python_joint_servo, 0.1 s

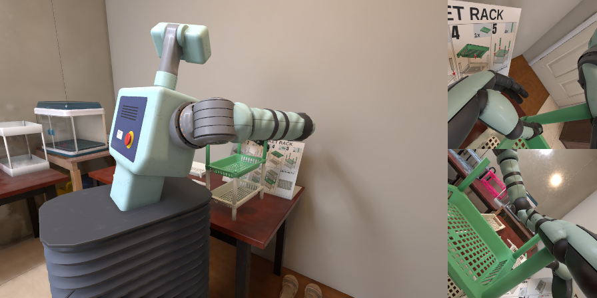R joints 96 34 -75 49 -54 97 57, 575 5 876, -22 42 -88, -42 77 48, 25, tips 47 87 62, 22 120 82, 4 129 86. L joints 71 29 -25 61 126 -90 72, 621 23 870, -56 -80 -21, -74 38 55, 42, tips 12 -12 105, 20 -67 105, 5 -66 105. Torso joints 134. Base. Camera -206 -651 1109, 63 74 -24, 76 -64 2
right.servo_j([1.677, 0.588, -1.314, 0.856, -0.950, 1.691, 1.000])
right.gripper.move(0.025)
right.move_thumb(0.047, 0.087, 0.062)
right.move_index(0.022, 0.120, 0.082)
right.move_middle(0.004, 0.129, 0.086)
left.servo_j([1.232, 0.513, -0.437, 1.063, 2.195, -1.578, 1.264])
left.gripper.move(0.042)
left.move_thumb(0.012, -0.012, 0.105)
left.move_index(0.020, -0.067, 0.105)
left.move_middle(0.005, -0.066, 0.105)
torso.move(0.134)
base.move(0.000, 0.000, 0.000)

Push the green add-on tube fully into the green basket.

right.servo_j([1.664, 0.570, -1.321, 0.824, -0.954, 1.704, 0.976])
right.move_thumb(0.047, 0.087, 0.063)
right.move_middle(0.004, 0.130, 0.085)
left.servo_j([1.240, 0.509, -0.437, 1.048, 2.197, -1.582, 1.260])
left.move_middle(0.006, -0.067, 0.105)
torso.move(0.133)
